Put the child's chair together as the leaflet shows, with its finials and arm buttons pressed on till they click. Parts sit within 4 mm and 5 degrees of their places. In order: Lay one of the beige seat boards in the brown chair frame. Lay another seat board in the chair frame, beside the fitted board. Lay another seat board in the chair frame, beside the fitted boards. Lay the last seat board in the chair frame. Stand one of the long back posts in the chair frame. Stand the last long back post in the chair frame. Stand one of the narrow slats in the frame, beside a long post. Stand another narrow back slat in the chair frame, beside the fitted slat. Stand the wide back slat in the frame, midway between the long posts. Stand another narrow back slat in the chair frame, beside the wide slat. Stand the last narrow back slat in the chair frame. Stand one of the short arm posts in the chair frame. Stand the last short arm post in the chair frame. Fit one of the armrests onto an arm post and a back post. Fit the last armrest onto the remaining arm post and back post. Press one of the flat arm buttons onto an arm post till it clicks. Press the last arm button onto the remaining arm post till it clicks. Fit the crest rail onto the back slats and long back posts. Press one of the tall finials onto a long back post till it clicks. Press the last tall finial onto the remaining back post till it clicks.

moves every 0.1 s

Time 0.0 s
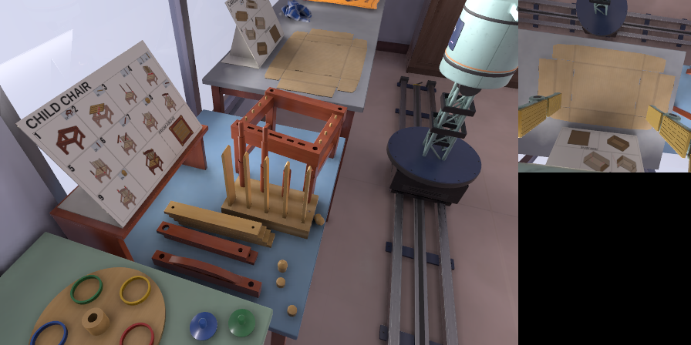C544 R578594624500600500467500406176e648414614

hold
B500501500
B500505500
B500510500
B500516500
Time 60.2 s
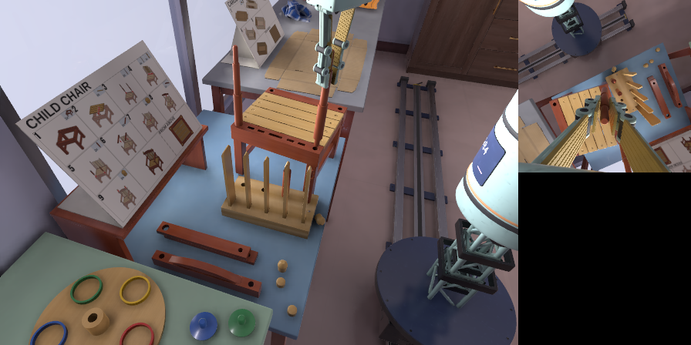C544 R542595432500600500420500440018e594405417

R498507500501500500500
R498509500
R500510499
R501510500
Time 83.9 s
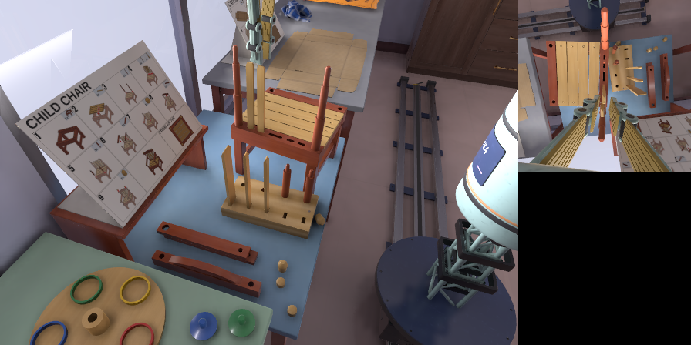C544 R501588451499600501441500419024e578417426

R492491488500518499500
R490493485500518499500
R488497484500518499503
R487503483500518499500
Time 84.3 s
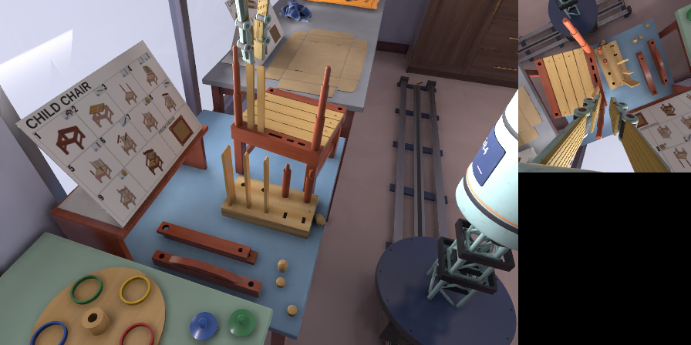C544 R497586446501600501424501435024e576417422

R487507480500518500504
R485514479500519500500
R485519479499518500500
R484526478499518500500
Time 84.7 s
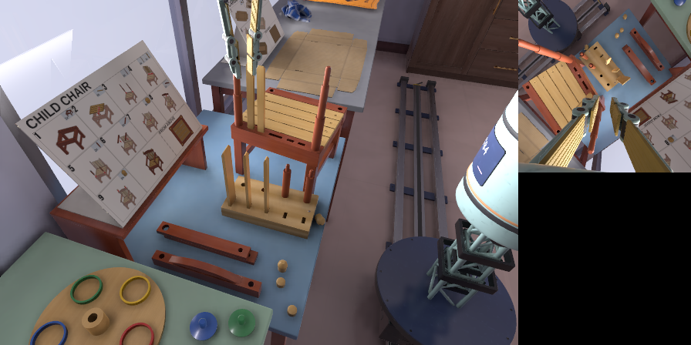C544 R490593436502600501407502462028e569422418

R484531478500518501503
R483536477500518501500
R484540478499518501500
R485541479499518501500
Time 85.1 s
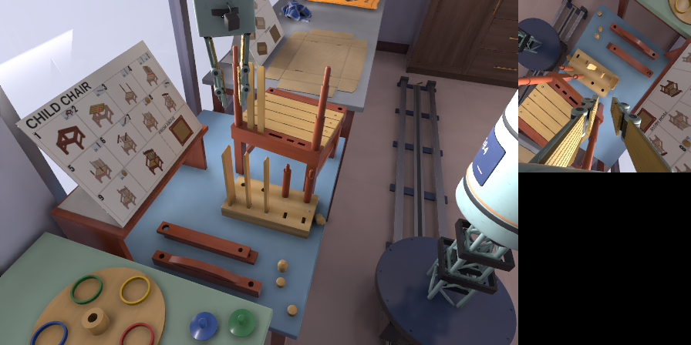C544 R483609426504600500401504489031e557432414

R486540480500518501500
R487536483500518502500
R490533487500518502500
R493527491499517502500
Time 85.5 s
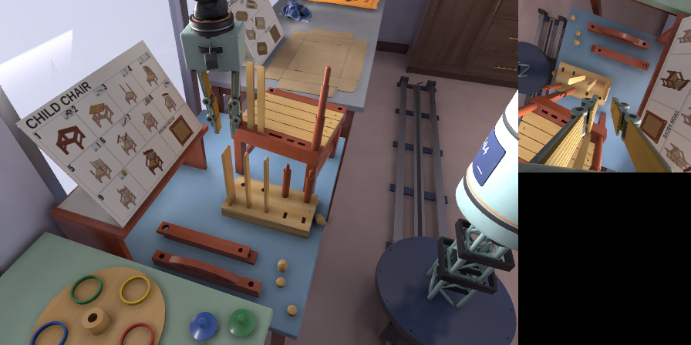C544 R478624419504600500402504517031e546443411

R495523493499515501500
R498516497499512501500
R500511499500508501500
hold
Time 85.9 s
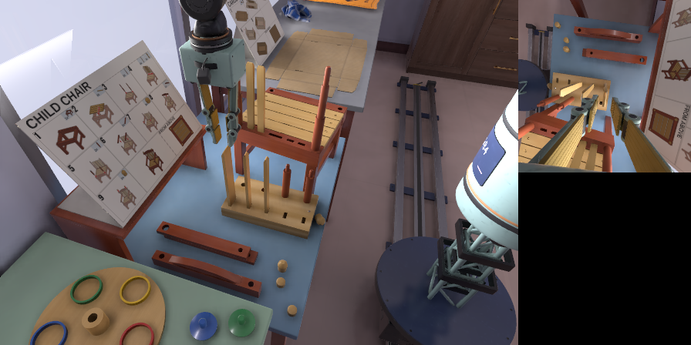C544 R477630418503600499405503532031e542449411

hold
hold
R500500500
R500501500499500500495
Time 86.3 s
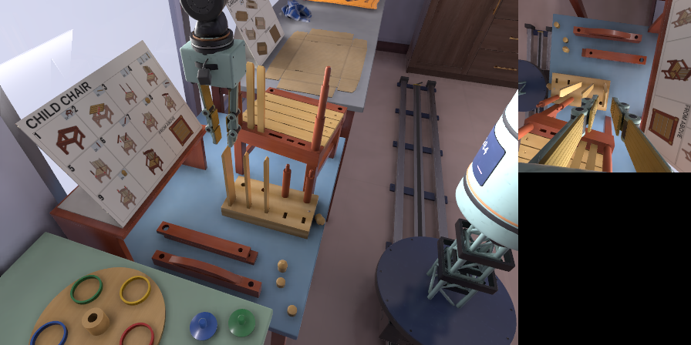C544 R477630418503600499405503532031e542449411

R500505500
R500511501500500501492
R501521500
R502527500
